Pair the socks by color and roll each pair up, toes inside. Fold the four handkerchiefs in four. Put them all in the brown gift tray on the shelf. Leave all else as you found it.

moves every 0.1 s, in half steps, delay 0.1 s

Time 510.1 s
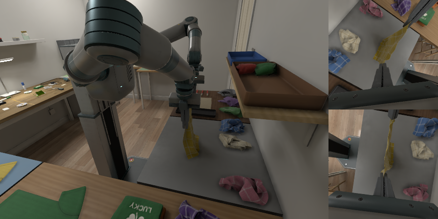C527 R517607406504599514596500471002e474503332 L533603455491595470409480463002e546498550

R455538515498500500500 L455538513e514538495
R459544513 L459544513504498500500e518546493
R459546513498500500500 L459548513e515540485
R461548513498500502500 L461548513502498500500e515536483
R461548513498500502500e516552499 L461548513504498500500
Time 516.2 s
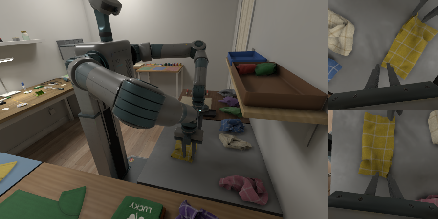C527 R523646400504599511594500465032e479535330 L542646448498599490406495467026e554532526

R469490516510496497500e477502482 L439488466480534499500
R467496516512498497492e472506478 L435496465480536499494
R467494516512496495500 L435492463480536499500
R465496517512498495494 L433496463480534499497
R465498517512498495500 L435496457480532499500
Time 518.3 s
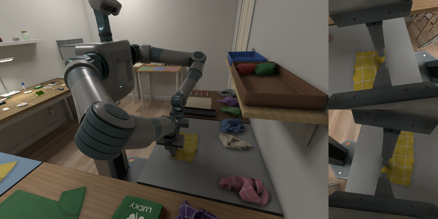C527 R504652408510594533595500470000e463546321 L508651419488591459404500529000e552549512

hold
R500498504
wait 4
R498500502
R498502504
R498504504
R500504504
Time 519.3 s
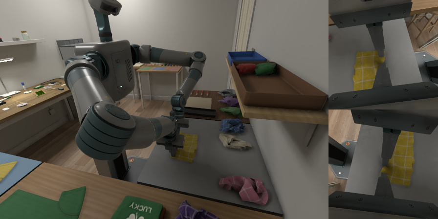C527 R504652409510594533595500470000e464547321 L508651419488591459404500529000e552549512

R500504504
R500506504
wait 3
L498500502
hold
L498502502
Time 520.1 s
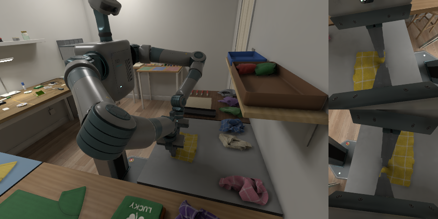C527 R505652409510594533595500470000e464547321 L508652420488591459404500529000e552549512

hold
L500502500
hold
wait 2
L500500506
L503500514
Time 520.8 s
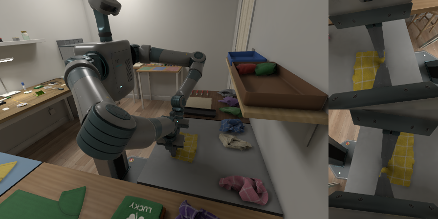C527 R505652409510594533595500470000e464547321 L508652419488591459404500529000e552550512

L506500526
L509500537
L509500543
L511500547e505492540
L511500547e505488538
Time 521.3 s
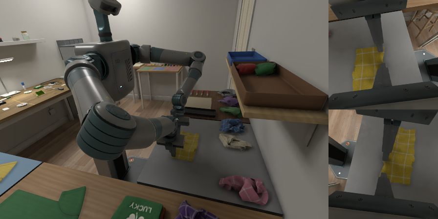C527 R505652409510594533595500470000e464547321 L509652427488590459404500529000e553550519

L513500547
L513500547
L511500543
L509500535
L506500526
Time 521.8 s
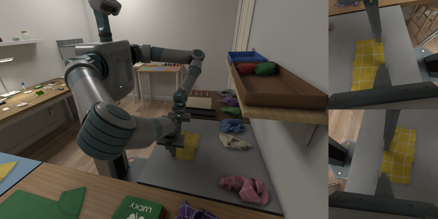C527 R505652409510594533595500470000e464547321 L512652436488590459404500529000e554548529

hold
hold
hold
L501500510
L503500520
L508500533e502484526
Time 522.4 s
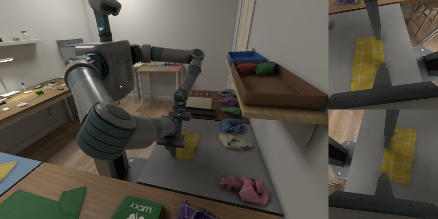C527 R505652409510594533595500470000e464547321 L513652439488591459404500529000e554548532

L511500543500502500500e500482532
L513500547e499484538
L514500549e495496548
L514500549e492508559
L514500549502500502510e492506559
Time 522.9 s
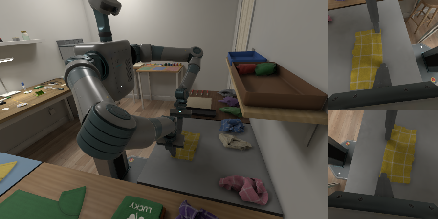C527 R505652409510594533595500470000e464547321 L516652448488590459405500530000e553546542

L514498549502500502506e492500555
L513496547502500500500e491496549
L513490545504500498500e493488541
L515482541508500497506e494484534
L515476539510500497500e498472522
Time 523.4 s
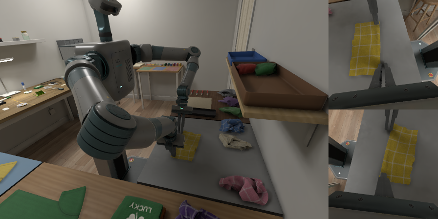C527 R505652409510594533595500470000e464547321 L519651459488592462405500530016e551545553

L515474537510500497504e497470518
L512476531510500497500e499472512
L510480523508500497500e497486514
L505490514e499494508
hold
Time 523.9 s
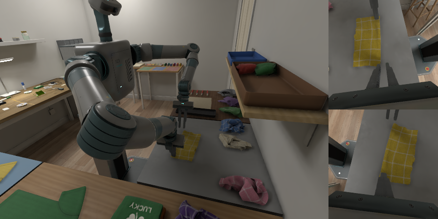C527 R505652409510594533595500470000e464547321 L522646465490594467405500530020e550540557

L498498502
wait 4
L500500500
L500500498
hold
hold
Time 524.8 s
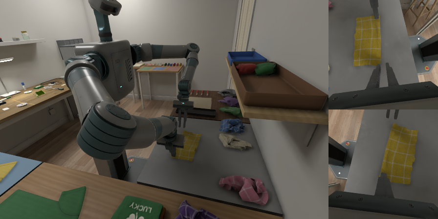C527 R505652409510594533595500470000e464547321 L522646465489594468405500530020e550540557

hold
R496498500498496498510 L504492506502498500503
R496490498496494498509 L513486513504494500506
R496476494492486499500 L526474522508488501500
R498464494488480497504 L536468529510482501500
R500466494486472497500 L540468529512480501500
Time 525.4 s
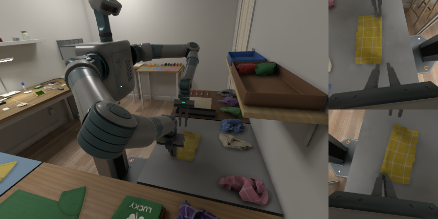C527 R505650408509595531597498475008e465544322 L525644467490595470403498526026e550536559

R504478494488466495506 L538476525512478501504
R508488493488462495500 L533482520512478501500
R510494493488460495503 L533484514510476501500
R510494495488460495500 L531484514510478501500e501476492
R510496495488460495504 L531486514510478501504e501480490
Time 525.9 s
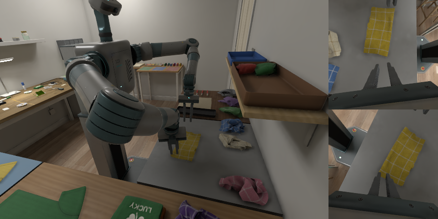C527 R506646407506597523600493503019e471538325 L534639472494597477400496508030e550531560

R510496495488460495500 L531486516512478501500e503476486
R510496495488460495503e525496516 L529486514512478501500e503484488
R508494495488460497500 L531482514512478501500
R508498493488460497504 L531486514512478501504
R510496493490460495500 L531486514510478501500
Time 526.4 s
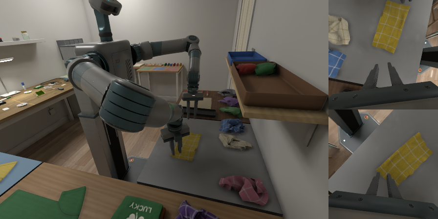C527 R508645406503599515594492534030e477535329 L541636475496599485401494491038e550526559

R510498495490460495500e519494515 L531486514510478499500
R508498495490460495500e517498513 L529488514508478499500
R508502497492458497503e519500515 L527488512508478499500
R508504497494458498500e513508511 L527492510508480499500
R510506497494458498500e509518507 L527492508508480497503
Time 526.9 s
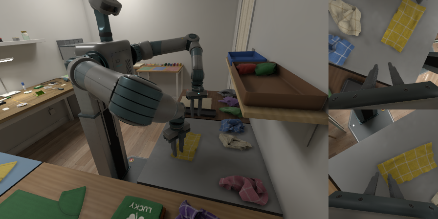C527 R511646404503600509578492562033e481534332 L548633478497600491404495474038e550524558

R508508497494458498500e509518507 L527494508508482497500
R508508497494458498500e515508513 L525494508506480498500
R508506497494458498500e517494513 L527492508506480500500
R508508497494460498504e519490515 L527494510506480500500
R508508497494460498500 L527492508506482500500
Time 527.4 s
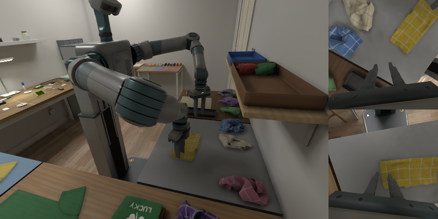C527 R513647404501600505554495584033e483536334 L554632479499600496409497459041e550522556

R508508497496462498500 L525492508506482498500
R506512498496468498500 L521494507506484498500
R504516498498478500500e504518504 L516496505504488498500
R502520500498488500500e498534498 L510498503502490500500
R500520500e494540496 L506498502
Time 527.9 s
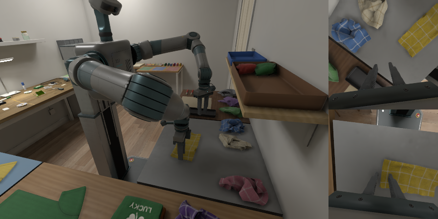C527 R515650403501600503532497595037e485538336 L560631481500600500414500448041e550522555

R498516500 L504496502500496500500
R498512500 L502498500
hold
hold
R498502500
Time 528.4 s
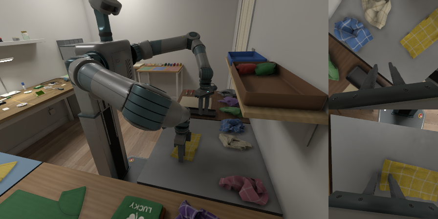C527 R515653403501600502531497595037e485541336 L561631481500600500416500446041e550522555

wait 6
R498504500
hold
hold
L500498500500498500500
hold
hold
hold
R498502500500500500493
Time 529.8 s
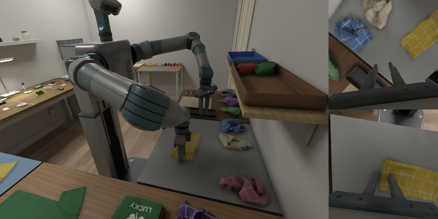C527 R515653403501600503531497595037e485541336 L561631481500600500416500446041e551522555

R498502502
R500502504500500500494
R500504506
R501504508500500500492
R501502510502500500500
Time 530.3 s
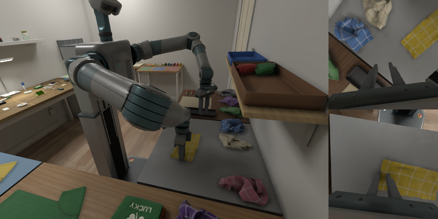C527 R515653404501600503531497595016e485541336 L561631481500600500416500446041e551522555

R501502510502502498494
R501502510504502498500
R499504508504500498497
R501502508504500500500
R499502508504500500497
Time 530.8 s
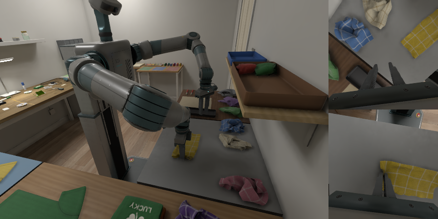C527 R516653406502600505531495595005e485542336 L561631481500600500416500446041e551522555

R501502508
R498504506502500500504
R498502506
R498502504
hold
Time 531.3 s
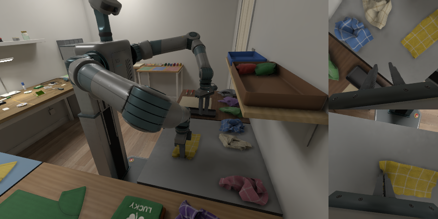C527 R516653407502600507531493595003e485542336 L561631481500600500416500446041e551522555

hold
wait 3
R498502500500500500495
hold
R498498502
R500488506498500500500
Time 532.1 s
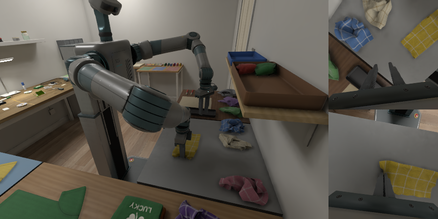C527 R516653407502600507531493595002e485542336 L561631481500600500416500446041e550522555

R501474510496500500500
R505454514494500502500
R505442518492500503500 L496498502
R507436520492500503500
R509434519492500503500
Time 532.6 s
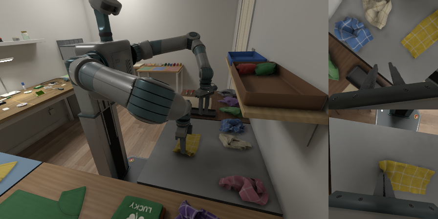C527 R518644410501600502531497595002e489536339 L561631481500600500416500446041e550522555

R509434519
R512434521e518452521
R512436521498498500500
R514436521
R514436523
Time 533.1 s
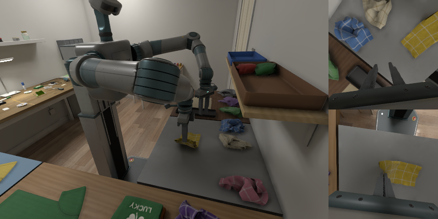C527 R521630414500600500531500595002e492526343 L561631481500600500416500446041e550522555

R514434523
R514436521
R513434519500498500500
R513436513
R512434505
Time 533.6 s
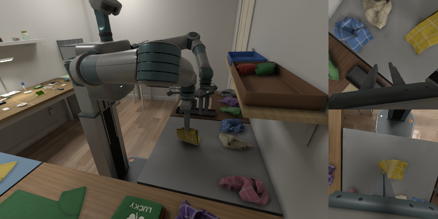C527 R524616419500600500530500596002e493517346 L561631481500600500416500446041e550522555

R512434495e490460501
R511432489e483458493
R511434485e484460495
R511434485
R511436485
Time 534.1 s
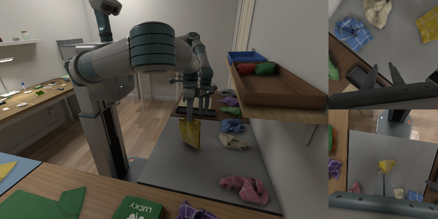C527 R527601417500600500530500596002e490508345 L561631481500600500416500446041e550522555

R511440485
R507454489
R505468492
R502482496
hold
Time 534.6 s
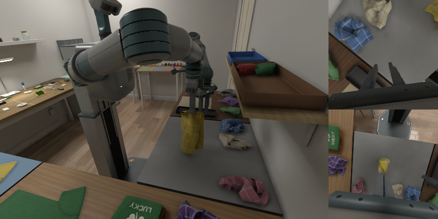C527 R529592415500600500530500596002e487503344 L561631481500600500416500446041e550522555

hold
hold
hold
hold
R496500498
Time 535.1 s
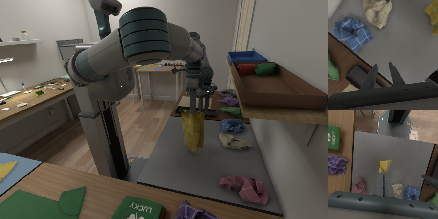C527 R529592414500600500530500596002e487503344 L561631481500600500416500446041e550522555

hold
hold
hold
hold
hold
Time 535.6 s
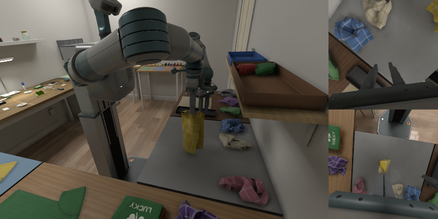C527 R529592414500600500530500596002e487503344 L561631481500600500416500446041e550522555

hold
hold
hold
hold
hold
